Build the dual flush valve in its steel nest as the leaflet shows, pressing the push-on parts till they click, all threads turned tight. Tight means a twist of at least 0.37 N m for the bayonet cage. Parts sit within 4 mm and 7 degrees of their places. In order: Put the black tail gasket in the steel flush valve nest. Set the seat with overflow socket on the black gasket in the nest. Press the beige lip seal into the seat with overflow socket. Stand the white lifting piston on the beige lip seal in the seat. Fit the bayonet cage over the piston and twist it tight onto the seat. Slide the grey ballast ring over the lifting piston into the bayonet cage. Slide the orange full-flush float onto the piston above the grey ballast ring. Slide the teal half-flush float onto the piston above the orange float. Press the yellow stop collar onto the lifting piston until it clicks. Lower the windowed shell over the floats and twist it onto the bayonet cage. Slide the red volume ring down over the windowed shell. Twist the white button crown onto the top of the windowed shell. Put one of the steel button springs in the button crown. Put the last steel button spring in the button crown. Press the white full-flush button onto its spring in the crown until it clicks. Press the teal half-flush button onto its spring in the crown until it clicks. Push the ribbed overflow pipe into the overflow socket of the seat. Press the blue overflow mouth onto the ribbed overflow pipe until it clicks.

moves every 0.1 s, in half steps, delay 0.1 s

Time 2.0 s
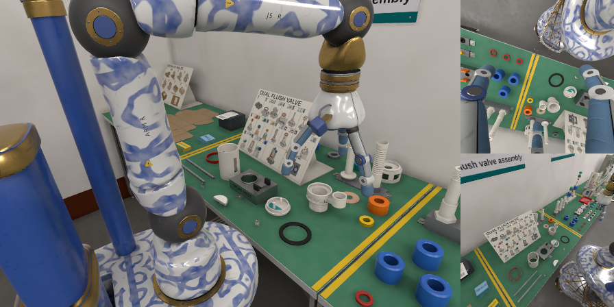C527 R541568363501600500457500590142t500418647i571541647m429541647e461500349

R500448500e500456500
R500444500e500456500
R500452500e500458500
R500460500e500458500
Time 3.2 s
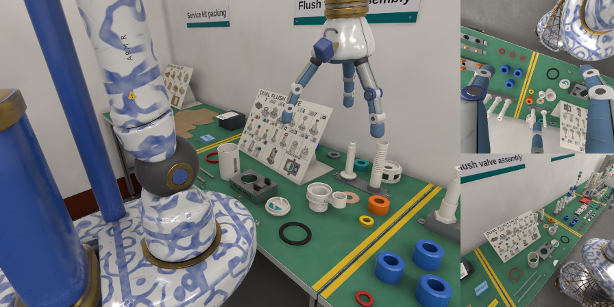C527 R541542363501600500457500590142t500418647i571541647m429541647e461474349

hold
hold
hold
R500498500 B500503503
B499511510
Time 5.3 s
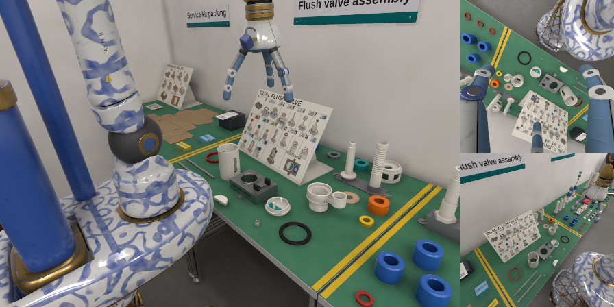C527 R514542410501600500439500579142t500418647i571541647m429541647e440474379

hold
hold
B503500499
B512500498
B523499496
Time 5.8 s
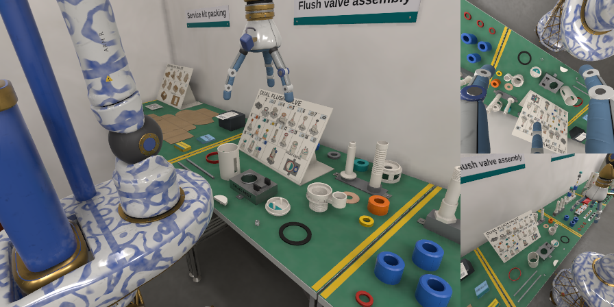C527 R515542411501600500439500579142t500418647i571541647m429541647e440474379

B530499495
B531499494
B525499495
B514500497
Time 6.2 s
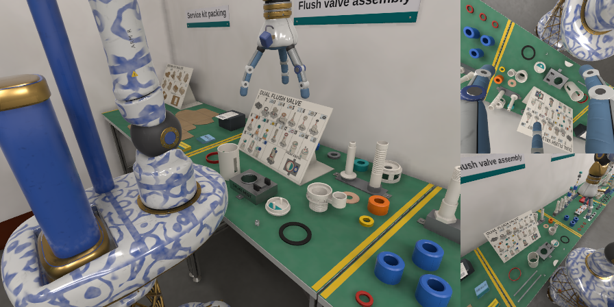C527 R525542417501600500440500580142t500418647i571541647m429541647e449474386

hold
hold
hold
hold
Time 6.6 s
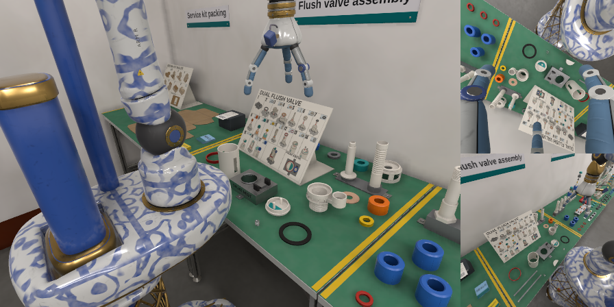C527 R527542418501600500440500580142t500418647i571541647m429541647e452474388

hold
hold
hold
hold
hold
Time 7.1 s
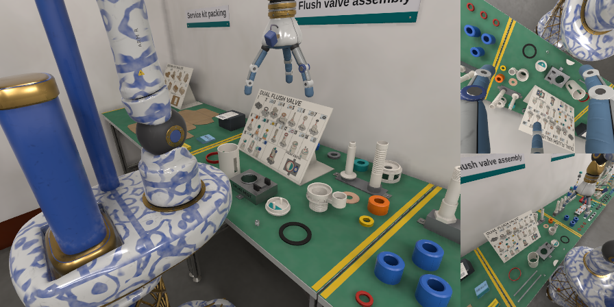C527 R527542418501600500440500580142t500418647i571541647m429541647e452474388

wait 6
R500516500t500503500i497499500m503499500
R503536499t500509500i493496500m507496500
R504562497500504500500t500512500i490494500m510494500
R505586498500506500500t500510500i491494500m509494500
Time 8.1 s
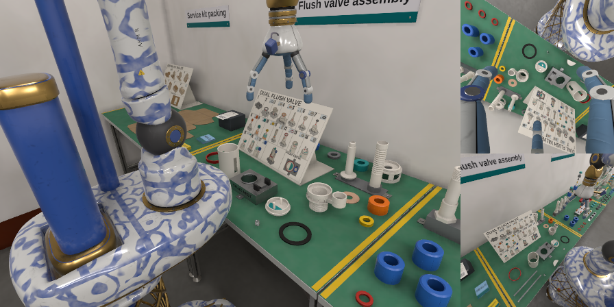C527 R527547418500600500440500580136t500424647i566538647m434538647e452474388

R505610498500510500500t500508500i491495500m509495500
R506626496500514500500t500506500i491495500m509495500
R506632496500516500500t500505500i491495500m509495500
R508634497501518498500t500505500i491495500m509495500
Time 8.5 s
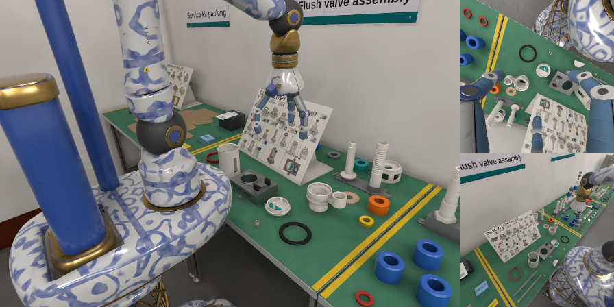C527 R529571417499600500447500585111t500435647i554531647m446531647e458473394

R508634497499520497500t500507500i491495500m509495500
R506634496499520497500t500508500i491494500m509494500
R507634494501520498500t500508500i490494500m510494500
R507634494501518498500t500508500i490494496m510494496
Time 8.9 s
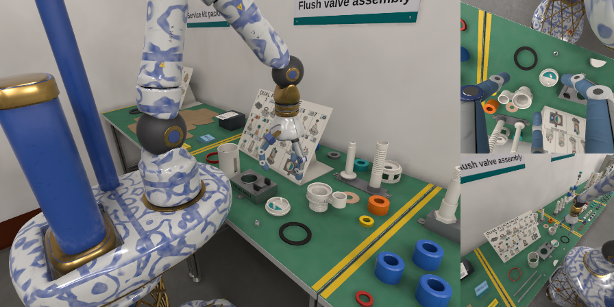C527 R530600417500600500459500591090t500443647i544525647m456525647e475476408

R506636496500516500500t500508500i490494492m510494492
R505632498500514500500t500508500i490494488m510494488
R505614498501510498500t500509497i490494489m510494489
R503588499501506498500t500511492i490495493m510495493
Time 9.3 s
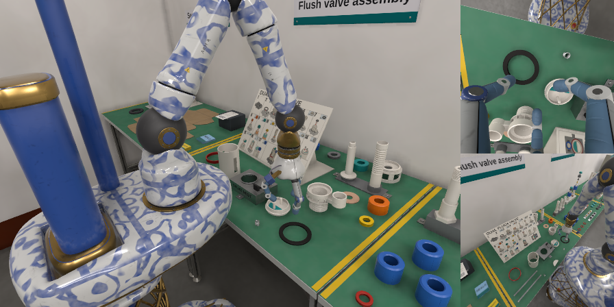C527 R532628416499600500470500595062t500453647i531517638m469517638e499489419

R502560501t500512488i495498497m505498497
R502538501t500512489i497499499m503499499
R502520501501500498500t500510493i497498500m503498500
R500510500t500508497
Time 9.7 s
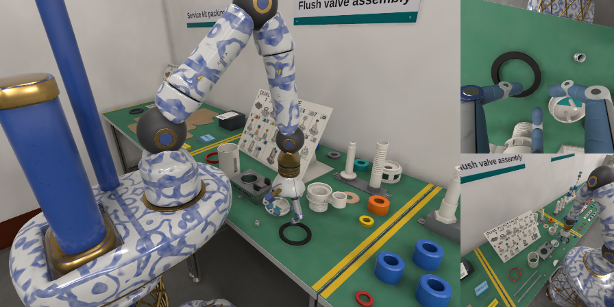C527 R532640416499600500471500596042t500468635i524514633m476514633e513499418

Rt500504500i496497498m504498498
Rt500507498i484491490m516491490
Rt500497500i501500500m499500500
Rt500501499i504502502m496502502
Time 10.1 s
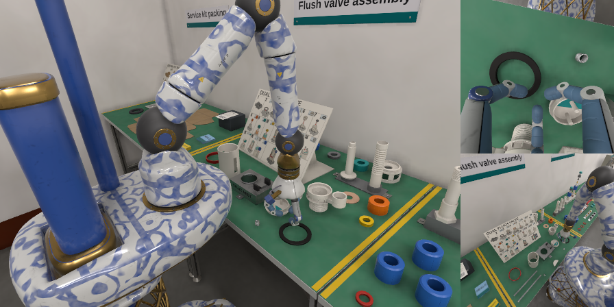C527 R532641416500600500471500596023t500476632i515508628m485509628e514500417

hold
Rm496502502
hold
R500504500
